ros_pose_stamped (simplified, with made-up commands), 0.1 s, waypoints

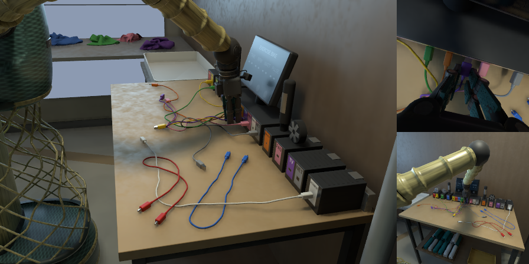R 843 -303 49, 15 2 -99, 9 -100 0, 19. Base. Camera 564 -1401 523, 13 89 -43, 99 -13 2
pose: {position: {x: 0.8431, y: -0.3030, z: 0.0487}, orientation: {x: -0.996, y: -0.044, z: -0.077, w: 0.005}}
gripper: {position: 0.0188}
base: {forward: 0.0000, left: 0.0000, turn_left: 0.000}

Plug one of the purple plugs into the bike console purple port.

pose: {position: {x: 0.8544, y: -0.3008, z: 0.0479}, orientation: {x: -0.996, y: -0.044, z: -0.078, w: 0.004}}
gripper: {position: 0.0001}
